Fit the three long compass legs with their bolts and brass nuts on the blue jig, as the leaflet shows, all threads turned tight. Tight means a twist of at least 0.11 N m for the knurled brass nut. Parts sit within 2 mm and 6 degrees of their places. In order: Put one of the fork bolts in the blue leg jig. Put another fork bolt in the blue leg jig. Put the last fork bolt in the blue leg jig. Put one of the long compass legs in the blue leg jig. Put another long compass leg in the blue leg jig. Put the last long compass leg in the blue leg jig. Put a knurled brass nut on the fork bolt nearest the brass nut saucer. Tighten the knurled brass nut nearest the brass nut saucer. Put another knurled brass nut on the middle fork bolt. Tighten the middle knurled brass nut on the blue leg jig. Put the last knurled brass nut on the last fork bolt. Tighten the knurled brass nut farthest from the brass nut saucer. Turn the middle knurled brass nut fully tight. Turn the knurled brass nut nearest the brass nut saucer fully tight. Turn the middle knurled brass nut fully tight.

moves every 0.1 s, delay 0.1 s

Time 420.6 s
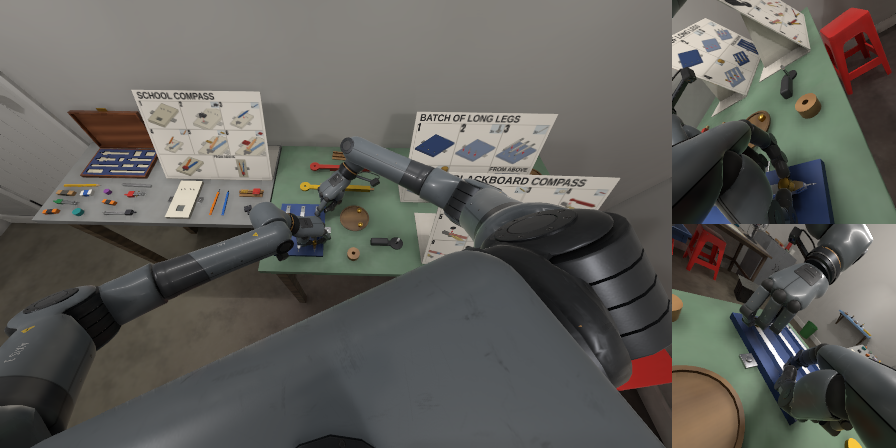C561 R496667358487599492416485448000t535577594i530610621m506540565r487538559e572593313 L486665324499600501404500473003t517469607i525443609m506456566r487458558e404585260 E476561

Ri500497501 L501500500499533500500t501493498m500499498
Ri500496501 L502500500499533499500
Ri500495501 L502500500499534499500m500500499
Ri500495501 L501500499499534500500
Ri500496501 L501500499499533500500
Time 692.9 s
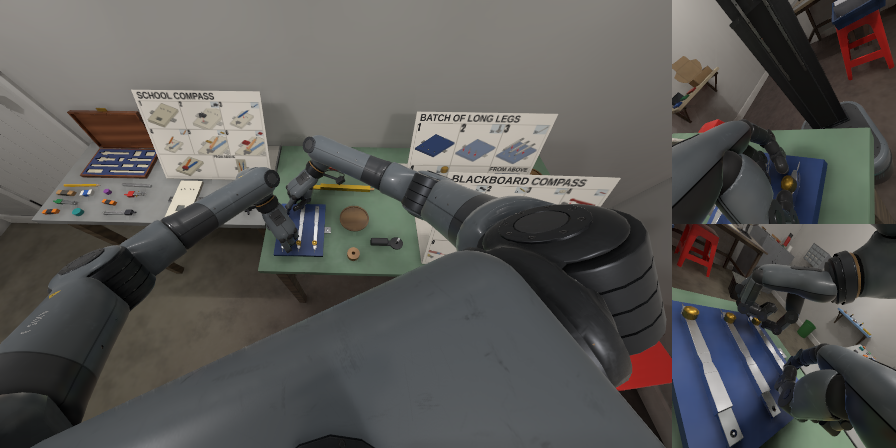C561 R470666359488599492416485448000t535577594i529610621m506540565r487538559e550593318 L461665324499600500419499559008t517471607i525436609m506456574r487460567e409585265 E476561

Ri501498501 L498500501501449499500e468507460
Ri501498501 L498500501501449500500
Ri501497501 L498500500501450500500
Ri500497501 L499500500502450500500
Ri501497501 L499500499502450500500e498522453
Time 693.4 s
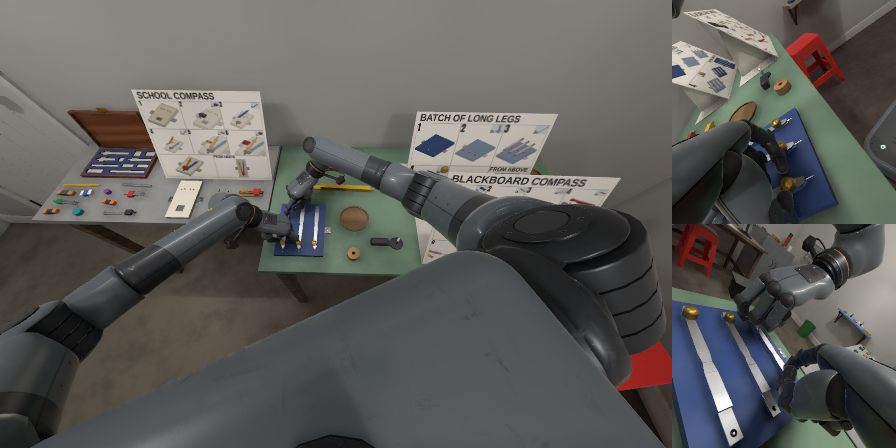C561 R470666360488599492416485448000t535577594i530610621m506540565r487538559e550593318 L459665325499600499405499469008t517471607i525436609m506456574r487460567e396589244 E476561

Ri501498501 L500500498502450500500
Ri501498501 L500501499502450500500
Ri501498501 L500500499502457500500
Ri501498501 L500500499502466501500
Ri501498501 L500500500501480501500
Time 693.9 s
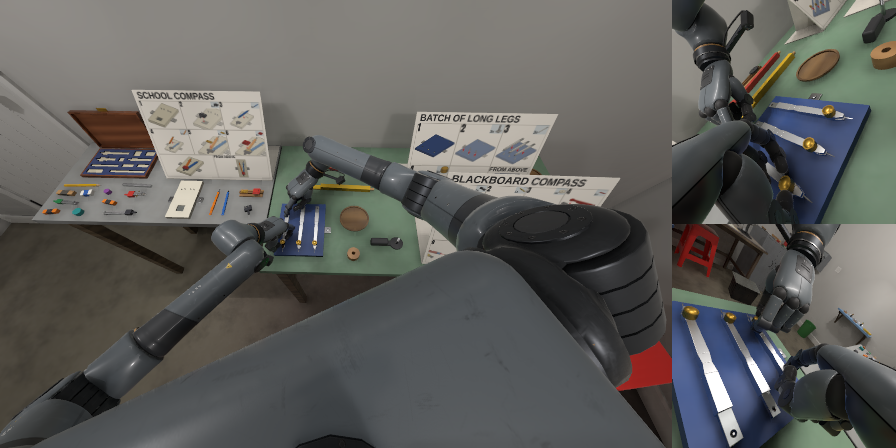C561 R470666360488599492416485448000t535577594i530610621m506540565r487538559e550593318 L459665325501600499462500407008t517471607i525436609m506456574r487460567e409607223 E476561

Ri501498500 L500500500501493501500
Ri501498500 L500500500501499501500
Ri501497500
Ri501497501 Lt500499500i500502500
Ri500497501 Lt500496500i499505500
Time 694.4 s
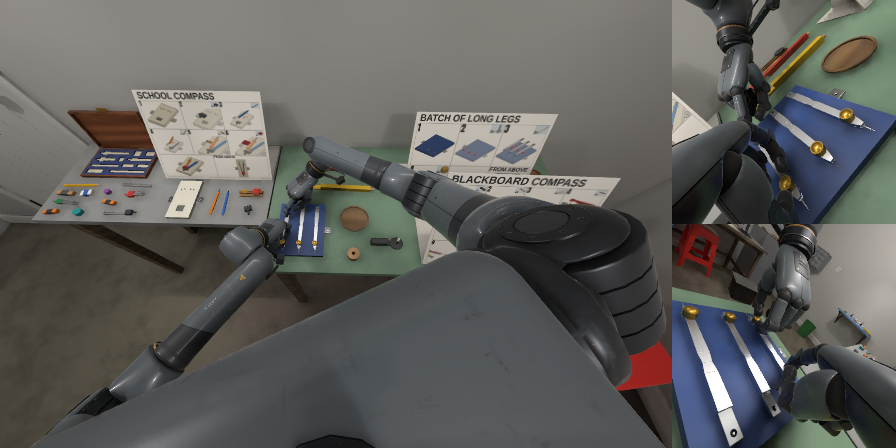C561 R470667360488599492416486448000t535577594i530610620m506540565r487538559e550593318 L459665325500600500474500403008t517471607i525436609m506456574r487460567e412608221 E476561

Ri500496502 Li499505500
Ri500496502 Lt500497500i499505499
Ri500497502 Lt500502500i499506499
Ri501497501 Lt501500499i500502499
Ri501498501 Lt501497498i500503498m500500498r500500498
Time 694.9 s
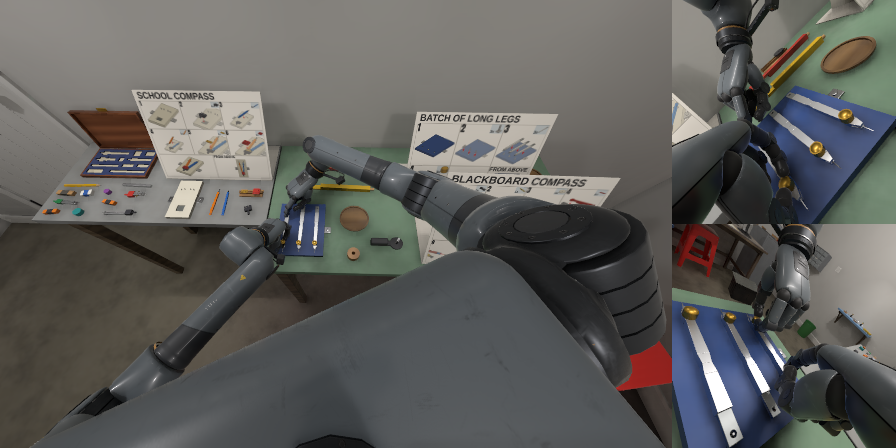C561 R470666360488599492416485448000t535577594i529610621m506540565r487538559e550593318 L459665325500600500474500404004t517470608i525443609m506456574r487460567e412608221 E476561

Ri501498501 Lt501494497i500503497m500500497r500500497
Ri501498501 Lt501496499i500503498m500500497r500500497
Ri501497501 L500500501500506500500t501495499i500505498m500500497r500500497
Ri501498500 L501500501500514500500m500500497r500500497
Ri501498500 L501501501500522500500m500500497r500500497
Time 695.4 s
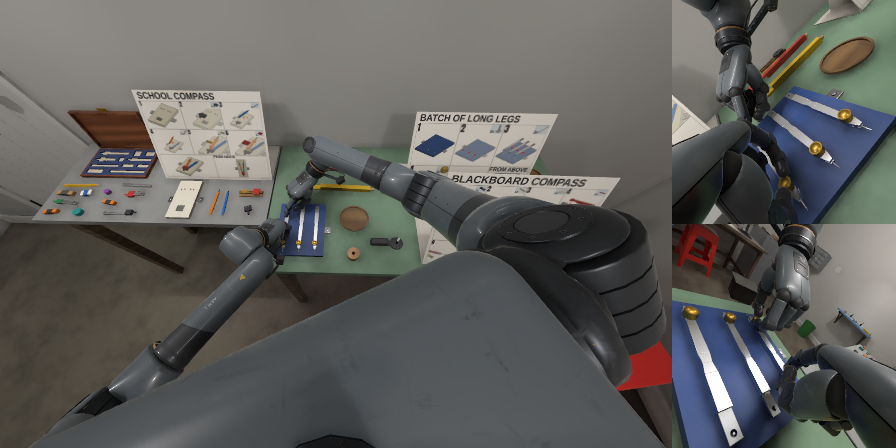C561 R470666360488599492416485448000t535577594i530610621m506540565r487538559e550593318 L459665325500600500470500404002t517468607i525442609m506456571r487460563e411608222 E476561

Ri501498501 L501501501499529500500t500495498m500500497r500500497
Ri501498501 L501501501499532500500t500494498i499506497m500500497
Ri501498501 L501501501499532499500t500493498i499507497m500500497r500499497
Ri501497501 L501501501499533499500t501493498m500500497
Ri501497501 L501501501500533499500m500499498e492477532
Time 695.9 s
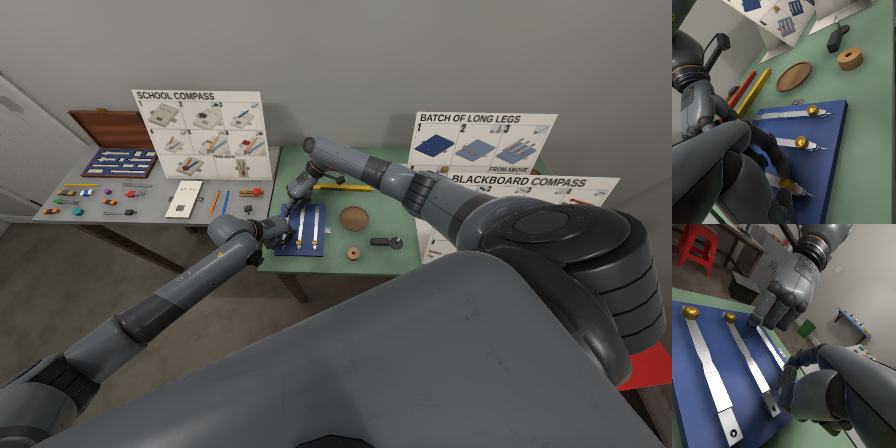C561 R470666360488599492416486448000t535577594i530610621m506540565r487538559e550593318 L460665325499600500423500436002t517468607i525443609m506456565r487459558e396591239 E476561

Ri501498501 L501501501500533499500r500499499
Ri501498501 L502501500499533500500
Ri501498501 L502501500499533500500
Ri501497501 L502501500499533500500
Ri501497501 L502501500499533500500
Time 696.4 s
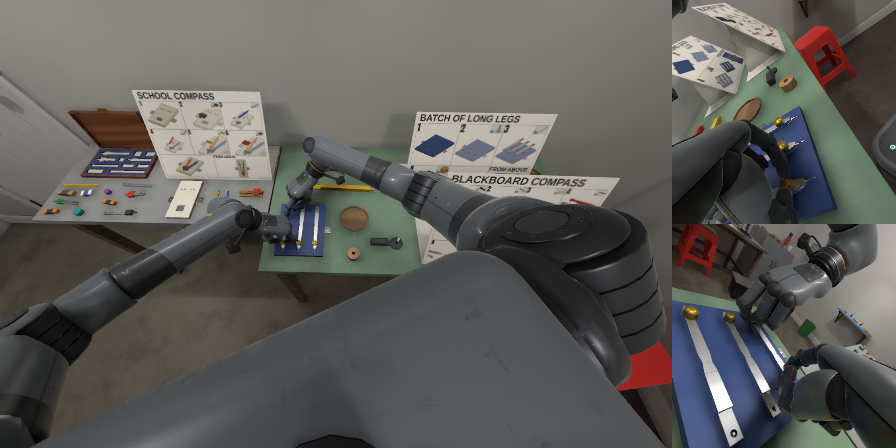C561 R470667360488599492416486448000t535577594i530610621m506540565r487538559e550593318 L460665325500600501401500486003t517468607i525443609m506455564r487458557e397586251 E476561

Ri501497501 L502501500499533500500
Ri501498500 L502501500499533500500
Ri501498500 L502501500499533500500
Ri501498501 L501501499499533500500
Ri501497501 L501501499499533500500
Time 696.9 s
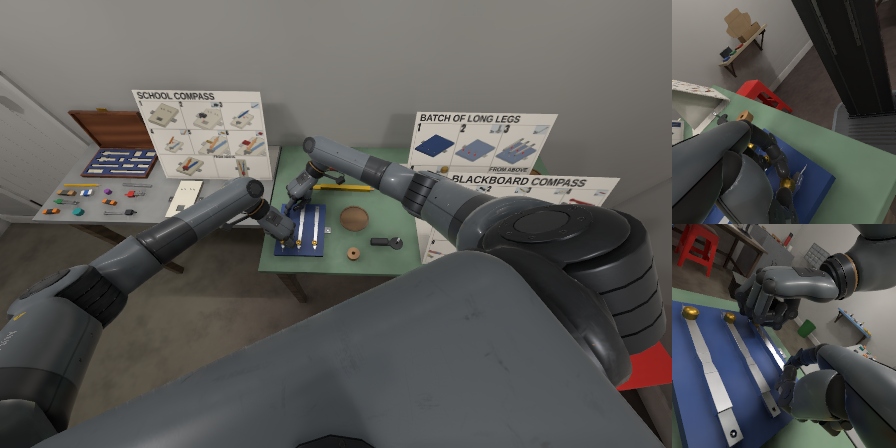C561 R470667360488599492416486448000t535577594i530610620m506540565r487538559e550593318 L461665325500600501411500545003t518468607i525443609m506455564r487458557e407584264 E476561

Ri501497501 L501501499499533501500
Ri501497501 L501501499500533501500
Ri501497501 L501501499500534500500
Ri501497501 L501501499500534501500e522493517
Ri501497501 L501501499500533501500
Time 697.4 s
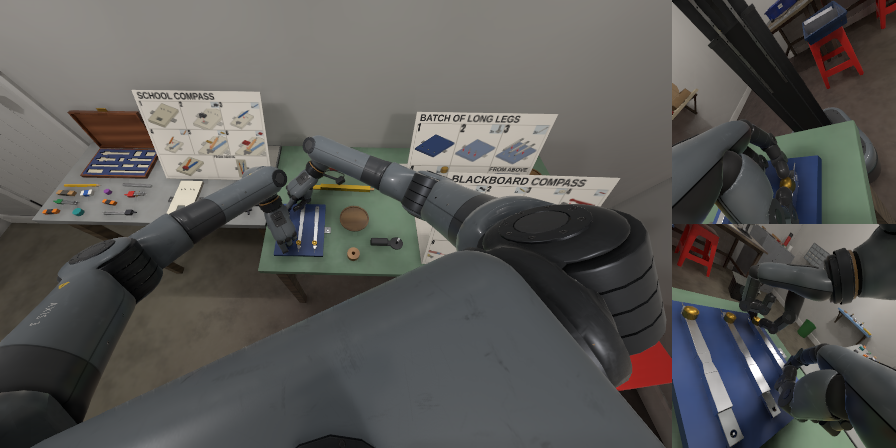C561 R470667360488599492416486448000t535577594i530610620m506540565r487538559e550593318 L461665324501600500459500591002t518468607i525443610m506455564r487458557e421581276 E476561

Ri501497501 L501501499499533501500
Ri500497502 L500501499499533501500
Ri500497502 L500501499500533500500
Ri501497501 L500501499500533500500
Ri501497501 L500501499500533501500
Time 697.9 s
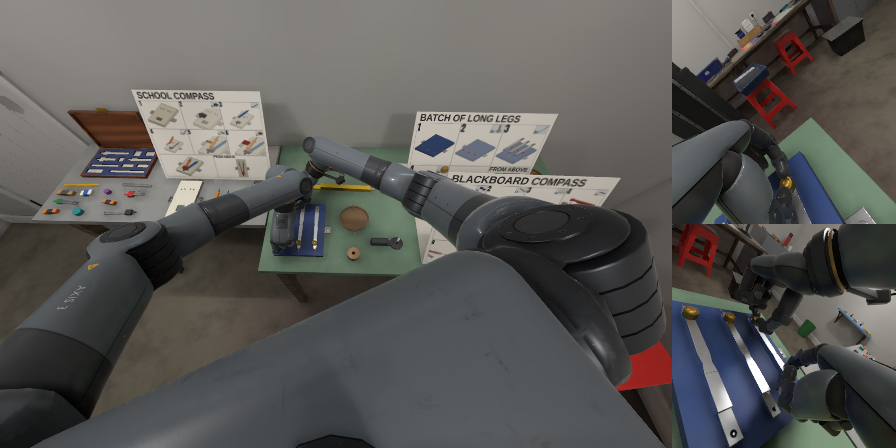C561 R470666360488599492416485448000t535577594i529610621m506540565r487538559e550593318 L460665323501600500518500598002t518468607i525443610m506455564r487458557e427578280 E476561

Ri501498501 L500501500500528501500e504494505
Ri501498501 L501501500500522500500
Ri501497501 L501501500500513500500
Ri501498501
Ri501498501
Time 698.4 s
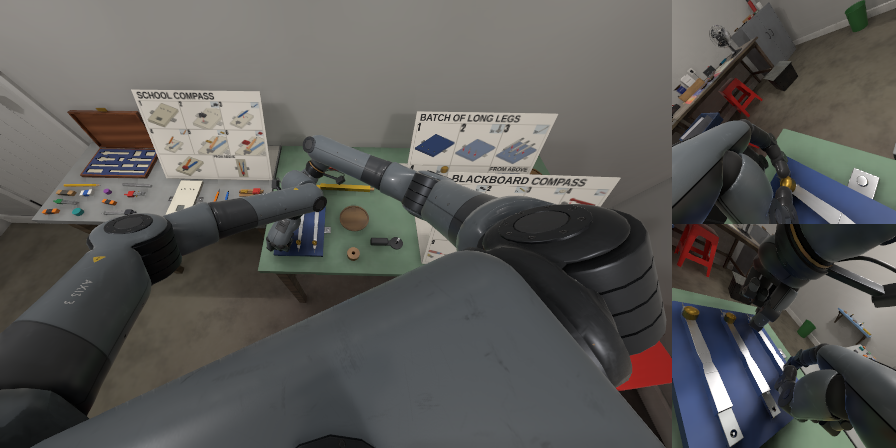C561 R470666360488599492416485448000t535577594i529610621m506540565r487538559e550593318 L460665322500600500554500584002t518467607i525443610m506455564r487458557e428576282 E476561

Ri501498501
Ri501499500 Lt500495498i500506496m500500499r500499500
Ri501499500 Lt500498499i500503498m500500499
Ri501498500 Lt500501500i500499500m500500501r500501500
Ri501498501 Lm500500501r500501500
Ri501497501 Lt500502500i500498500
Ri501497501 Lt500503500i500498500
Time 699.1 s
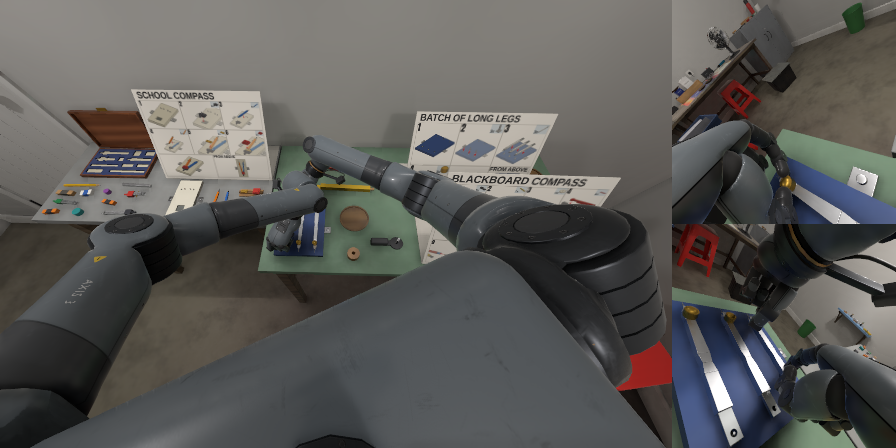C561 R470666360488599492416486448000t535577594i530611620m506540565r487538559e550593318 L460665322500600500555500584003t517468607i525441610m506455564r487458557e428576281 E476561

Ri501497501 Lt500505500i500496500
Ri501497501 Lt500503500i500496500
Ri501497501 Lt500501500
Ri501497501 Li500498500m500501505r500501505
Ri501497501 Li500499499m500501507r500502506
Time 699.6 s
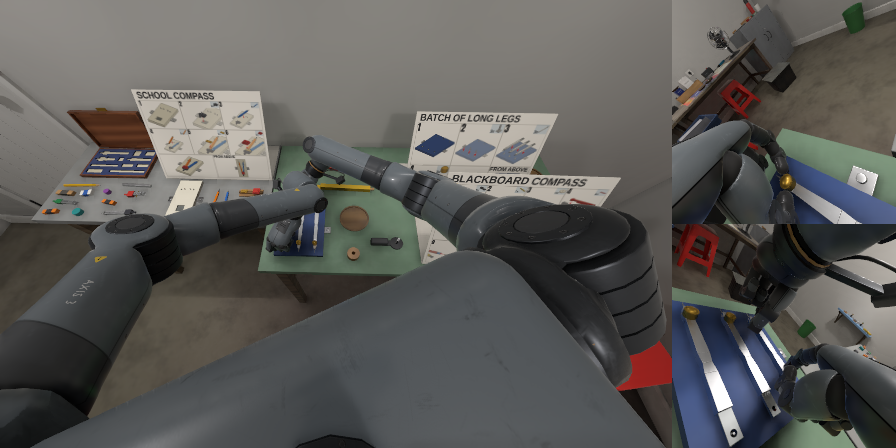C561 R470666360488599492416486448000t535577594i530610620m506540565r487538559e550593318 L461665322500600500555500584010t517472607i525436610m506455564r487458557e428576281 E476561

Ri501497501 L500499501500491500500i500500499m500501507r500501507
Ri501498501 L500498501500479500500m500500505r500500505
Ri501498501 L500499501500466500500t500500501m500500504
Ri501497501 L501500502500456500500r500500502
Ri501497501 L500500502500451500500e487505492
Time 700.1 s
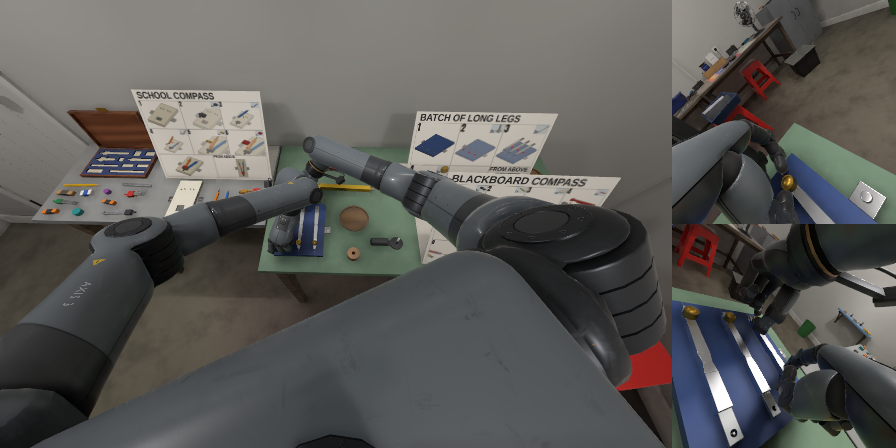C561 R470666360488599492416486448000t535577594i530610620m506540565r487538559e550593318 L461665323500600500520500598009t517472607i526436609m506457574r487459566e427579279 E476561

Ri501497501 L500500502500449500500
Ri501497501 L500500503500449500500
Ri501497501 L499500502500450500500e467507478
Ri501497501 L499500502501449500500
Ri501497501 L499500502501449500500
